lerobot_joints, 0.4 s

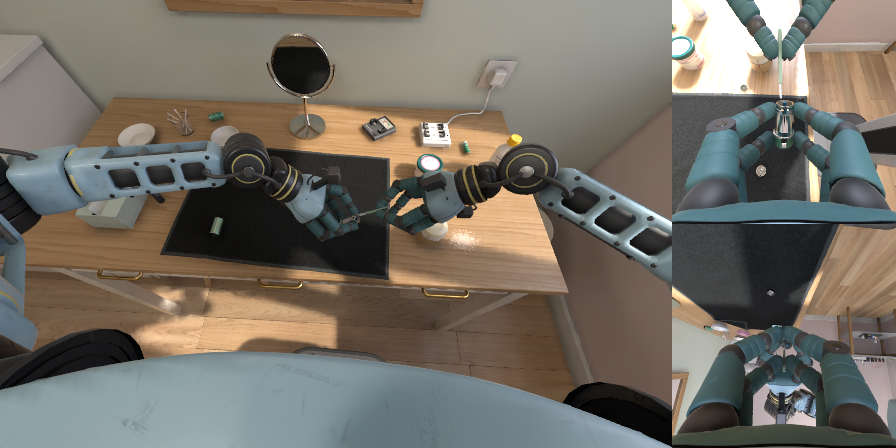R joints 47 60 -60 120 -78 55 39, 399 -65 182, 0 75 -66, -100 -6 -6, 0, tips 19 -7 131, 19 6 130, -19 8 131, -19 -8 131. L joints 73 52 -93 119 -84 41 -124, 392 14 151, 0 -70 -71, -100 -1 0, 14, tips 19 16 130, 19 -14 130, -19 -17 130, -19 16 130. Torso joints 684. Base. Head 6 60. Camera 119 6 617, 49 5 -87, 10 -100 0
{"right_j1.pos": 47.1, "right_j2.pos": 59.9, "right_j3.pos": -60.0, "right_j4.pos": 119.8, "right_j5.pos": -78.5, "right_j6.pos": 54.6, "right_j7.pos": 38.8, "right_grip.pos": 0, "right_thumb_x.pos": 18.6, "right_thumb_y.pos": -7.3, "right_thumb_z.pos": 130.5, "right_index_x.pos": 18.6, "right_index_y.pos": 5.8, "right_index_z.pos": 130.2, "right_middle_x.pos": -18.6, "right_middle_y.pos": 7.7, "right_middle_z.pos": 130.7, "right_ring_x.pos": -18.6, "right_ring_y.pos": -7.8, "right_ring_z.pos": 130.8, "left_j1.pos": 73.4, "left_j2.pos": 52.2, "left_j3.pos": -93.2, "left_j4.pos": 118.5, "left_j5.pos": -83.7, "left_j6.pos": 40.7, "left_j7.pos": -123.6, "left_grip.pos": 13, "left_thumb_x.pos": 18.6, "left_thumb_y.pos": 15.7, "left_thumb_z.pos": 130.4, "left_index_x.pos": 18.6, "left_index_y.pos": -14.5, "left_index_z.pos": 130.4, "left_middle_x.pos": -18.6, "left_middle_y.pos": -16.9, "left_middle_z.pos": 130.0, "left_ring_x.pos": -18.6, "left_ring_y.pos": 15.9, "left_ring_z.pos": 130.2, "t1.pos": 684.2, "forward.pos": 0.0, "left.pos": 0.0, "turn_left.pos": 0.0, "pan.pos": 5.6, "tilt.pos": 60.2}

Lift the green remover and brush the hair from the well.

{"right_j1.pos": 46.8, "right_j2.pos": 58.7, "right_j3.pos": -60.8, "right_j4.pos": 119.1, "right_j5.pos": -79.8, "right_j6.pos": 54.1, "right_j7.pos": 39.1, "right_grip.pos": 0, "right_thumb_x.pos": 18.6, "right_thumb_y.pos": -5.3, "right_thumb_z.pos": 129.8, "right_index_x.pos": 18.6, "right_index_y.pos": 2.6, "right_index_z.pos": 128.8, "right_middle_x.pos": -18.6, "right_middle_y.pos": 3.1, "right_middle_z.pos": 129.4, "right_ring_x.pos": -18.6, "right_ring_y.pos": -3.1, "right_ring_z.pos": 129.4, "left_j1.pos": 73.4, "left_j2.pos": 52.2, "left_j3.pos": -93.2, "left_j4.pos": 118.6, "left_j5.pos": -83.7, "left_j6.pos": 40.7, "left_j7.pos": -123.6, "left_grip.pos": 0, "left_thumb_x.pos": 18.6, "left_thumb_y.pos": 1.2, "left_thumb_z.pos": 125.0, "left_index_x.pos": 18.6, "left_index_y.pos": 12.1, "left_index_z.pos": 116.4, "left_middle_x.pos": -18.6, "left_middle_y.pos": 13.7, "left_middle_z.pos": 112.3, "left_ring_x.pos": -18.6, "left_ring_y.pos": -16.3, "left_ring_z.pos": 110.4, "t1.pos": 684.2, "forward.pos": 0.0, "left.pos": 0.0, "turn_left.pos": 0.0, "pan.pos": 5.6, "tilt.pos": 60.2}
